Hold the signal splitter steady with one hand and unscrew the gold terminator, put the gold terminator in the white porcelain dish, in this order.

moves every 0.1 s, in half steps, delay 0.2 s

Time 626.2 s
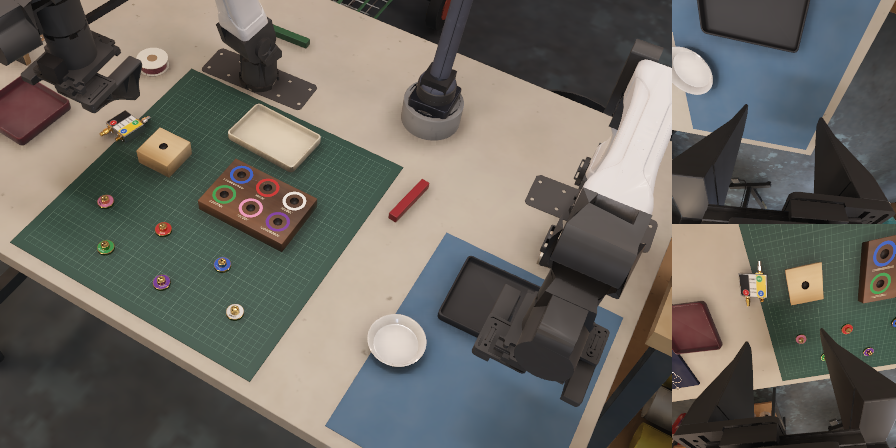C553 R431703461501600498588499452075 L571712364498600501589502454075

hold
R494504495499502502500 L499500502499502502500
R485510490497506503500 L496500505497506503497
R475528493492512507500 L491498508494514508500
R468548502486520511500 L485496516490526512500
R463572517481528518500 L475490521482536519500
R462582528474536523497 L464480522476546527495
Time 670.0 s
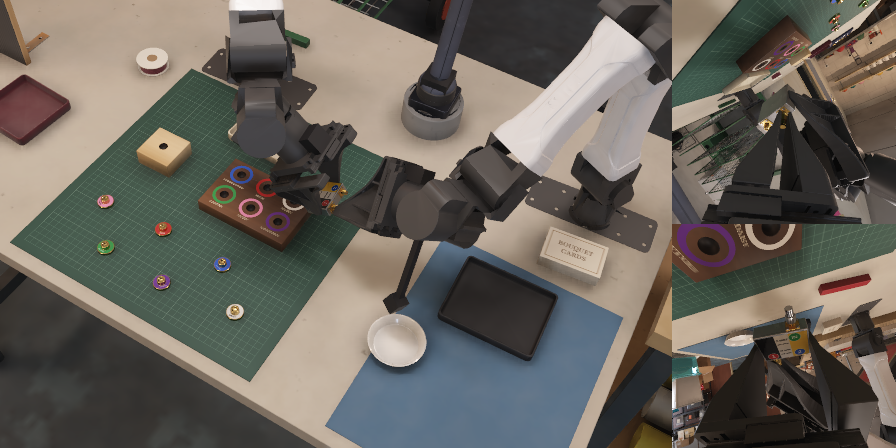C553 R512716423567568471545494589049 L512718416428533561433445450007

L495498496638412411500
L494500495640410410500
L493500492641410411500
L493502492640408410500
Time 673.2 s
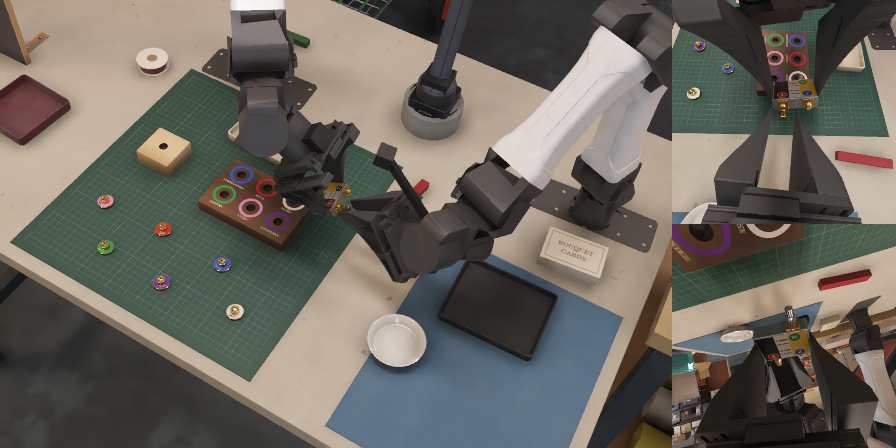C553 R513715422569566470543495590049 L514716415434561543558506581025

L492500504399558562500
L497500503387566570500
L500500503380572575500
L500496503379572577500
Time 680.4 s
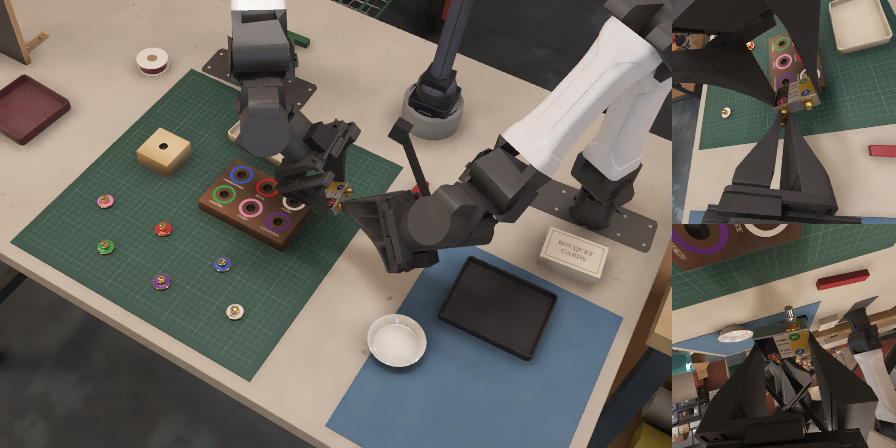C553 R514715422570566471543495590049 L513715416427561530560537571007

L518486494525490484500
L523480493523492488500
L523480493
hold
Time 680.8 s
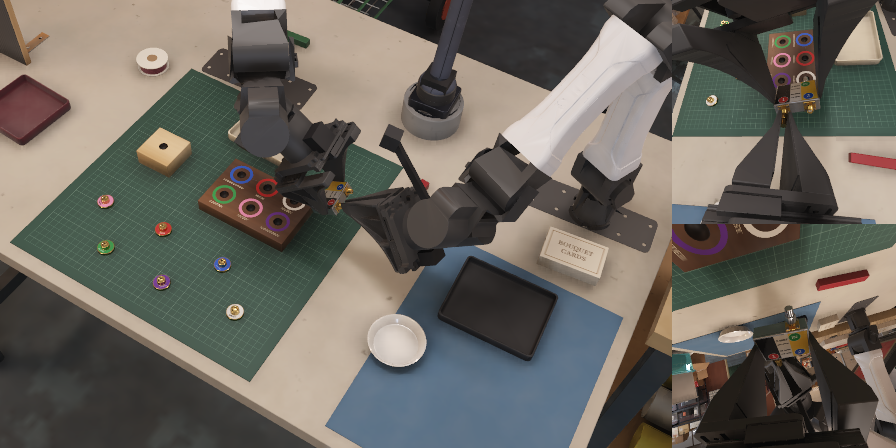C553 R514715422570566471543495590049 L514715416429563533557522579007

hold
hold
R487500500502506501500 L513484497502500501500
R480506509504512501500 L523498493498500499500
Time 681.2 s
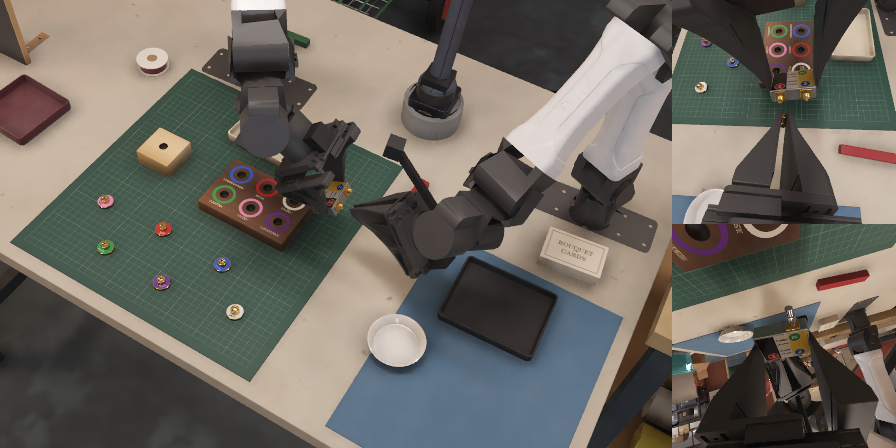C553 R514715422569566471543495590049 L517717415432565535556514582007

R458510520507524501500 L538500482493500492500
R436514535512536502500 L548500469489500486500
R415512547512548504500 L552504457483502473500
R407504548511554506500 L550508445475502464500
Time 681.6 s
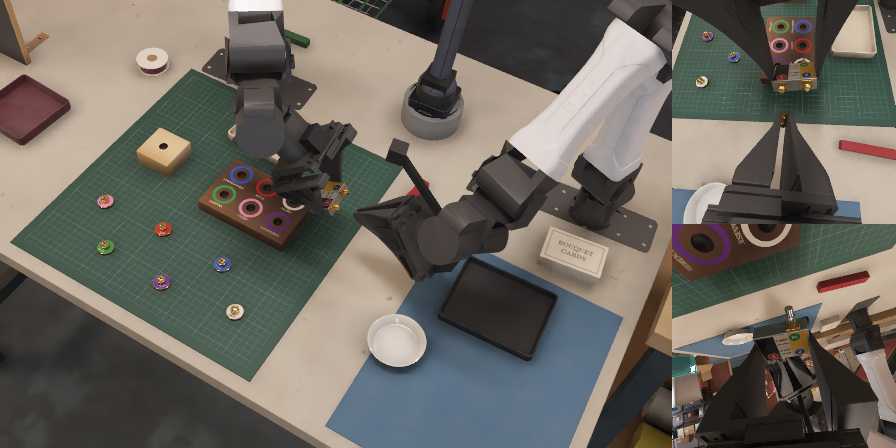C553 R511717424568567470546492588049 L519718413433566534555513582007

R406500550509558505500 L543508434470502458500
R406504553511558506500 L544518433468504451500
R408512557513560506500 L550534438471502443500
R408514560513560506500 L553542440473502437500
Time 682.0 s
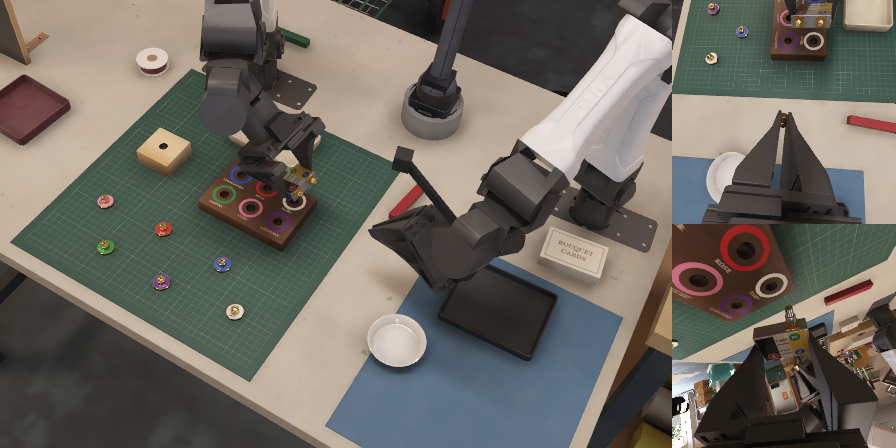C553 R499718432559570461565487575049 L524716406440576527556515581007

R410516564516560505500 L556542443473500435500
R410516566517560504500 L555534441473500435500
R412516568520560504500 L551530441473500435500
R415516570523558503500 L549528439473500435500
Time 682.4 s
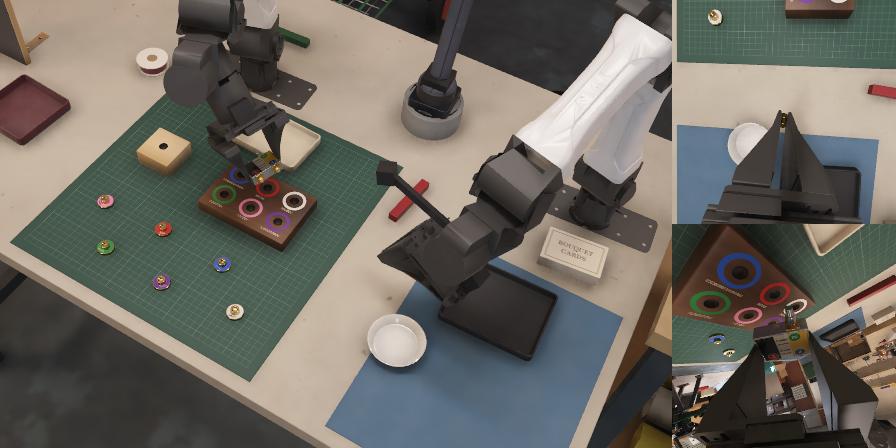C553 R485719439545574450583485554049 L527719397459590516559513580007

R418518573524558502500 L549526439473500435500
R417516574524558502500 L548524441473502435500
R416516576524558502500 L542522441473502437500
R414514575524558502500 L535522441477502440500
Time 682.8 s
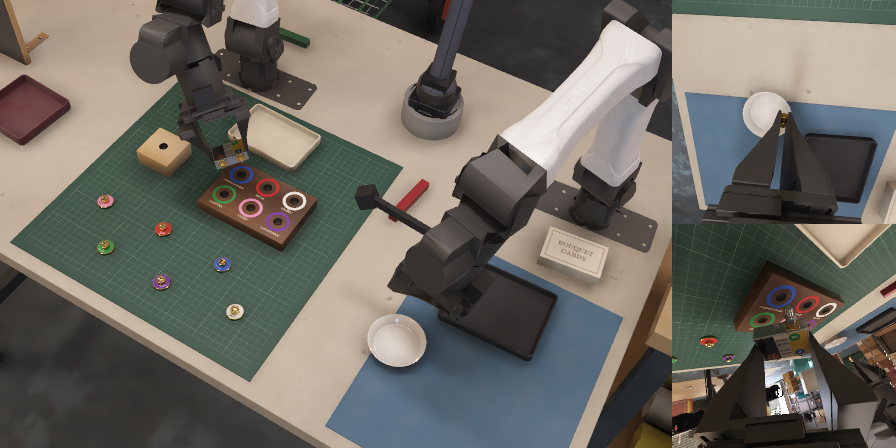C553 R472720447529578444595484528049 L531721388482598503560509580007

R415514573524558502500 L526534449480500448500
R415514570524558502500 L516548461485500457500
R416512569524558502500 L508554481490498468500
R415510567524558502500 L499550492
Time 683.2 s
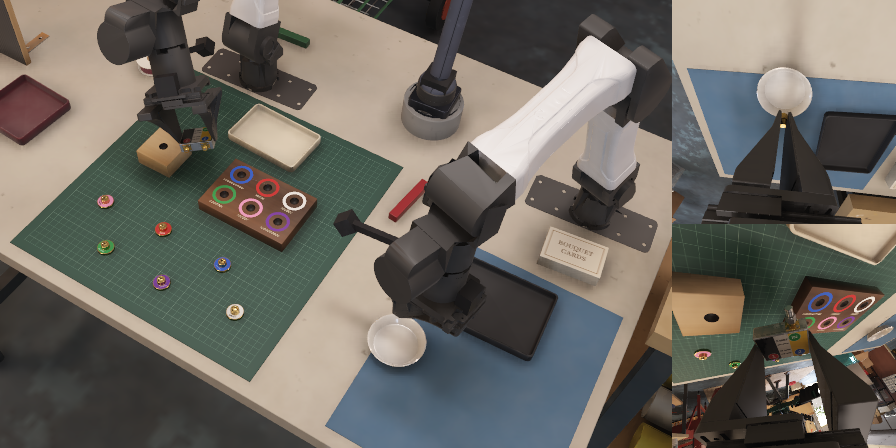C553 R458722455513583445599484500049 L532723379503600491562505578007

R412508565523556500500 L494534498
R407506564523558500500
R401498562522558502500
R398496559520558504500 L496508492
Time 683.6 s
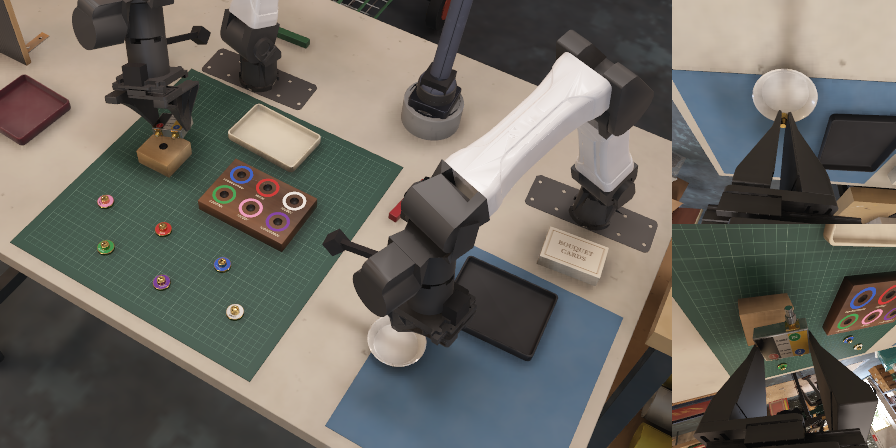C553 R446725464499588452595486472049 L533729379513599490562500578007

R398500559520556504500
R401508556520554504500
R415524547517546504500 L496508492498498496500
R434540534513536506500
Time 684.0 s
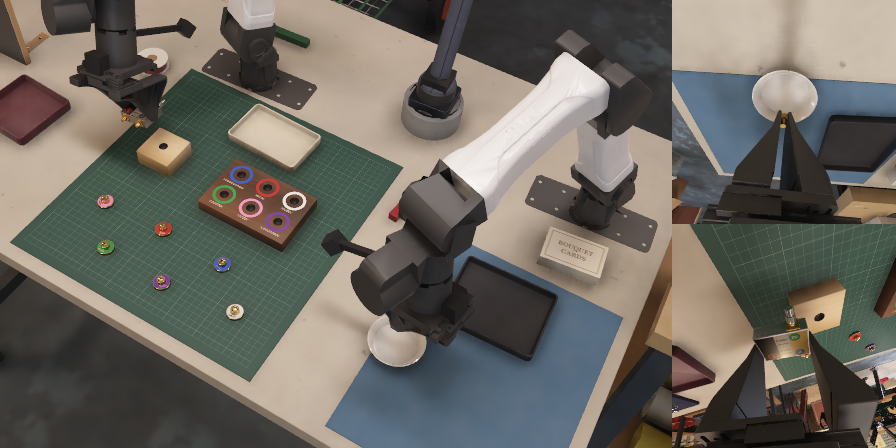C553 R432725473487591461584490447049 L533730379513599489562500578007

R457546519
R475548506504516508500
R490542502
hold
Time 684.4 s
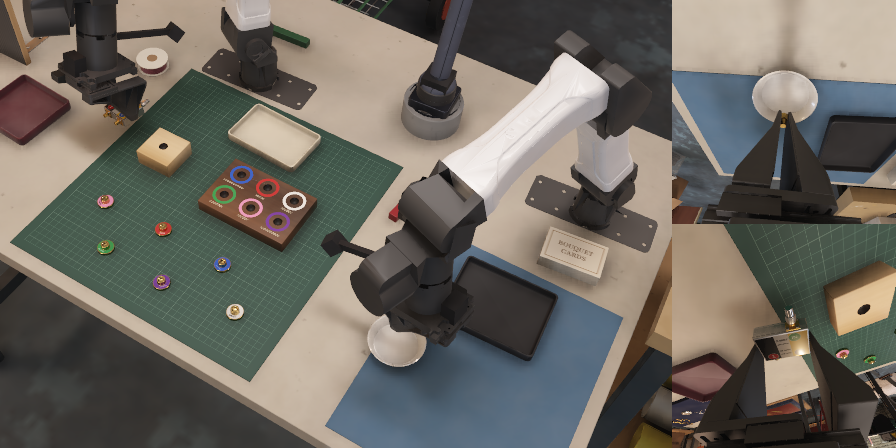C553 R424730477481593470576494435049 L532730378513599489562500578007

hold
R490512500
L496508492
R500514503503502500500 L499514489
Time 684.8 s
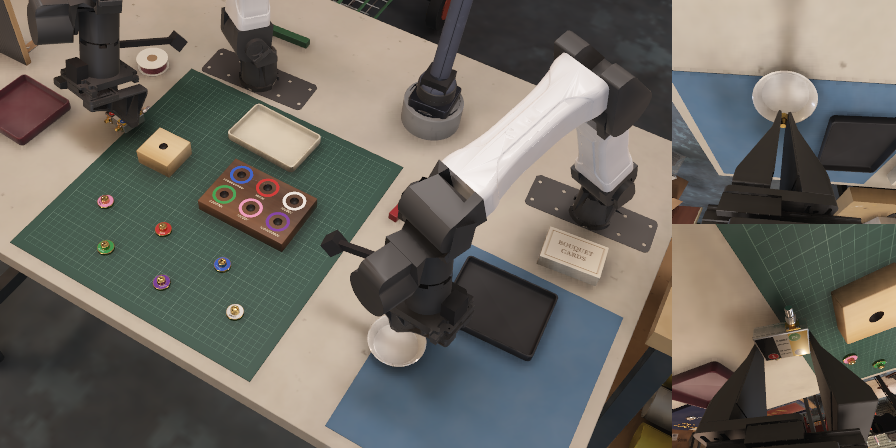C553 R425733478480593470574495433049 L532730378513599489562500578007

R503518503501500498500 L500524487498500499500
R502524501 L501540486
R498532499501502498500 L503556487498498496500
R495538496503502500500 L504570488
R493540497502504501500 L508578491
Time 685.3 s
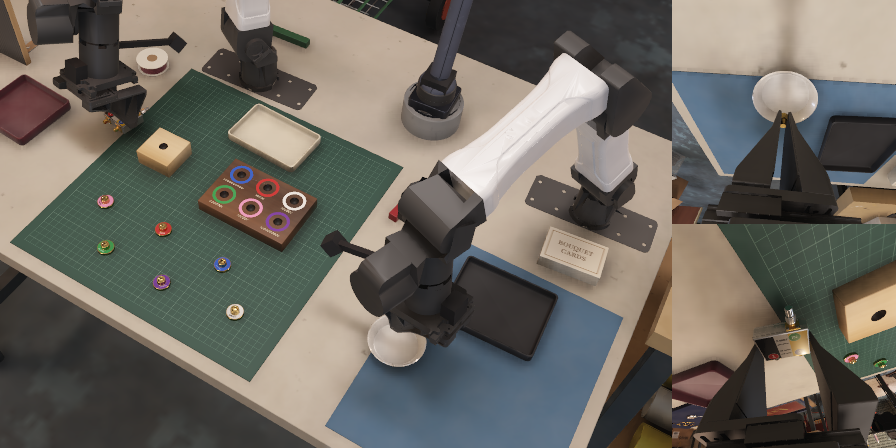C553 R424734478480593470574495433049 L532730378513599489562501579007

R494538498 L506570489
R497532500502504504500 L506558489
L506542489
R497520500 L510532490
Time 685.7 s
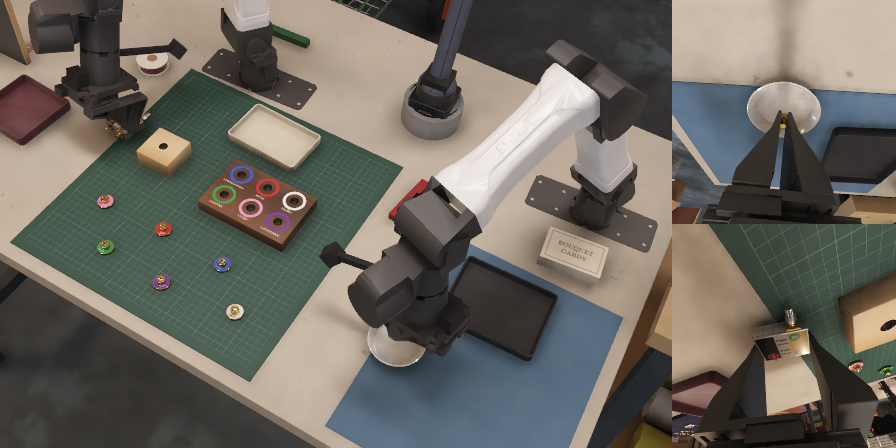C553 R424738477481594470574494433049 L533737378514598490562499579007

hold
hold
hold
R498520499502502504517 L509520492497500497514
